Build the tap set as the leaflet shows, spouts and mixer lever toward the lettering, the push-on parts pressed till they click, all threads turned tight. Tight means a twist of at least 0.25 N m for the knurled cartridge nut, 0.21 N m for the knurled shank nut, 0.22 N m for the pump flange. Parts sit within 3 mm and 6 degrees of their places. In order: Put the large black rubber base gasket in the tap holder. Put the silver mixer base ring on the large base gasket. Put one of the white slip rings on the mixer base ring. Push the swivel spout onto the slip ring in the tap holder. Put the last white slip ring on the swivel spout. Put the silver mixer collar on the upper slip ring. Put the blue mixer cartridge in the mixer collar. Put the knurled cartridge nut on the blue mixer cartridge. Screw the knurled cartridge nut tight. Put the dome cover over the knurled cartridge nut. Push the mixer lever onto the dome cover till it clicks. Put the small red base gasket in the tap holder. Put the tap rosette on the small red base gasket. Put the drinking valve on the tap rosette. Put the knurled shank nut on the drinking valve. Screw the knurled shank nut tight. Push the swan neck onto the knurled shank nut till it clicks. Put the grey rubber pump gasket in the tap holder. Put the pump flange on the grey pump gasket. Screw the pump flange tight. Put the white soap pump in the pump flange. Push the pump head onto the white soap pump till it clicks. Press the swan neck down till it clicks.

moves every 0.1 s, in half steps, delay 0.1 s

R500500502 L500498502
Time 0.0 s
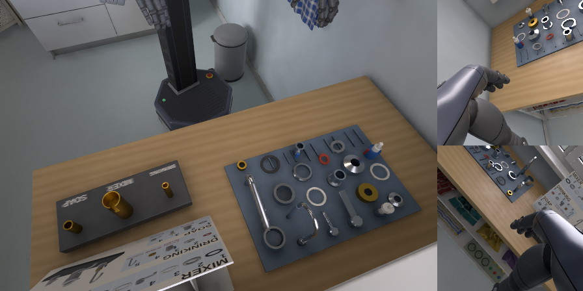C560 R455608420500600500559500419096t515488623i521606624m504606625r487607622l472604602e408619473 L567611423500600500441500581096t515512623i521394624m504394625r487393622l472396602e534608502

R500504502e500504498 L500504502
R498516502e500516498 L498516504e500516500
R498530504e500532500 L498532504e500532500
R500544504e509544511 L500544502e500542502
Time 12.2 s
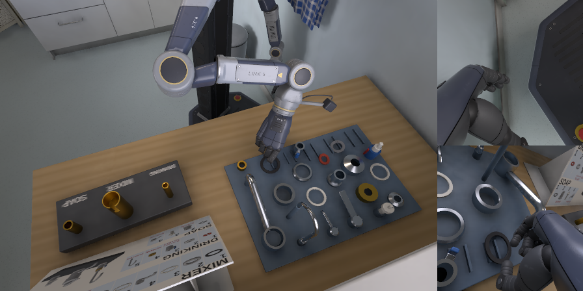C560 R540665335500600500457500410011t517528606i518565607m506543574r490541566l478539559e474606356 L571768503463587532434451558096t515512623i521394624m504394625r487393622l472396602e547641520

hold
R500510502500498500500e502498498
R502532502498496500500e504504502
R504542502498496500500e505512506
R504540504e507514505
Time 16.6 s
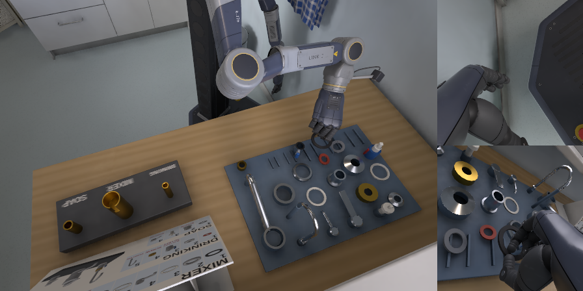C560 R583659350492599494488493401000t518536606i519554608m506544564r490542558l478541553e517602353 L571768503463587532434451558096t515512623i521394624m504394625r487393622l472396602e547640520

R610504542494476505500e600488539
R604514540494478503500e591492548
R590526536496480502500e575498549
R556536523498486500500e548508540
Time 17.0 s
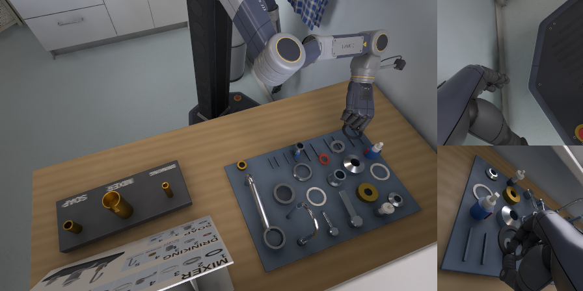C560 R606663358489599489505490401000t518536606i519554608m506544564r490542558l478541553e538600363 L571768503463587532434451558096t515512623i521394624m504394625r487393622l472396602e547640520

R523542508e520514524
R504528500500498498500e507512511
R498508498
hold
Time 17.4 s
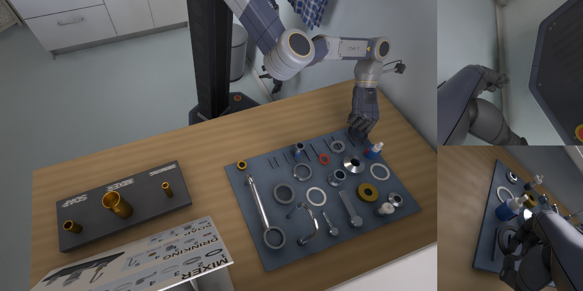C560 R610669359490599489508489401000t518536606i519554608m506544564r490542558l478541553e541602367 L571768503463587532434451558096t515512623i521394624m504394625r487393622l472396602e547640520

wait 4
R498500500
hold
hold
hold
R498510498500500498500
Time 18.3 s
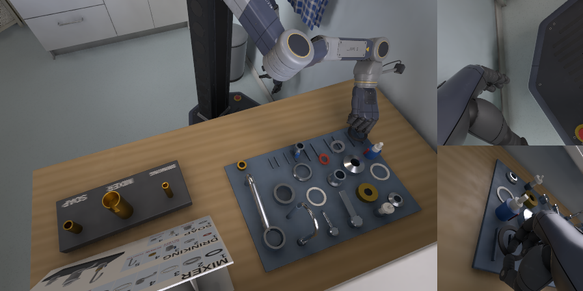C560 R609669359490599489508489401000t518536606i519554608m506544564r490542558l478541553e541602366 L571768503463587532434451558096t515512623i521394624m504394625r487393622l472396602e547640520

R498520496499500494500
R498520498
R498514500
hold
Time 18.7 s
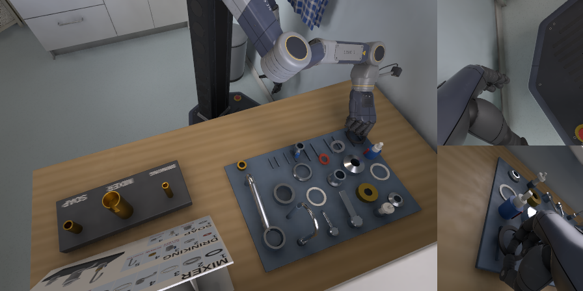C560 R610673359492599488508489401000t518536606i519554608m506544564r490542558l478541553e540604367 L571768503463587532434451558096t515512623i521394624m504394625r487393622l472396602e547640520

hold
hold
Rt500502499i501497498
Rt500501500i500499500
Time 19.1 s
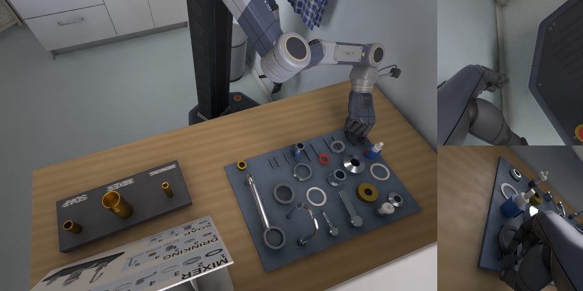C560 R610673359492599488508489401000t518536606i519554608m506544564r490542558l478541553e540604367 L571768503463587532434451558096t515512623i521394624m504394625r487393622l472396602e547640520

Rt500498500i500502500
Rt500497501i499503500
Rt500495500i499505499
Rt500494500i499509500m500500502r500500502l500499502
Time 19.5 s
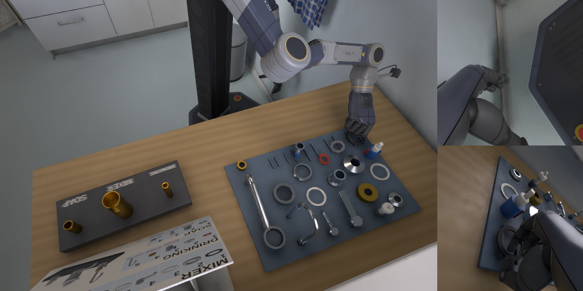C560 R610673359492599488508489401003t518533607i518557608m506544564r490542558l478541553e540604367 L571768503463587532434451558096t515512623i521394624m504394625r487393622l472396602e547640520

Rt500497500i499508500m500497504l501498503
Rm500499507r500498506l501499505
Rm500500506
Rm500501505r500499505l500500503
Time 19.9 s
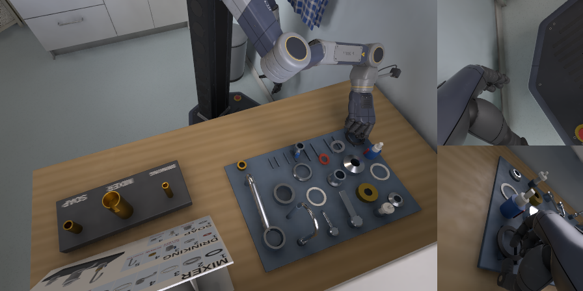C560 R610673359492599488508489401009t518530607i517565608m506543571r490540563l479539557e540604367 L571768503463587532434451558096t515512623i521394624m504394625r487393622l472396602e547640520

Ri500500499
Rl500500502
R498490500
R498474500
R498464500m500500501
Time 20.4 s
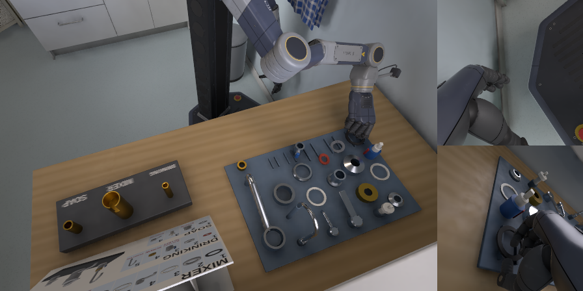C560 R610672359492599488508489401010t518530607i518565608m506543574r490540566l479539560e539604366 L571768503463587532434451558096t515512623i521394624m504394625r487393622l472396602e547640520

R498464500
R498474500
R498488502
hold
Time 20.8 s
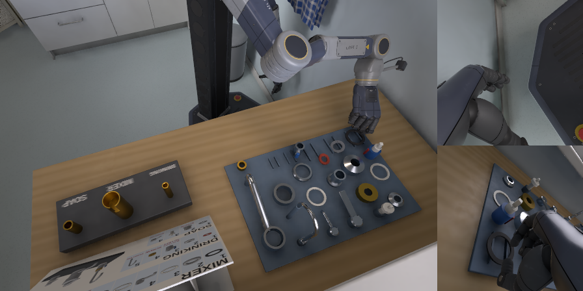C560 R609665359492599488508489401010t518530607i517565608m506543574r490540566l479539560e539602365 L571768503463587532434451558096t515512623i521394624m504394625r487393622l472396602e547640520

hold
R498498500
Rt500499501i500501503
Rt500493508i499509511m499499509r499500503l500499501
Rt501482516i498523517m498512532r499501525l501497513
Rt500470516i502532513m498542547r497527550l499509537
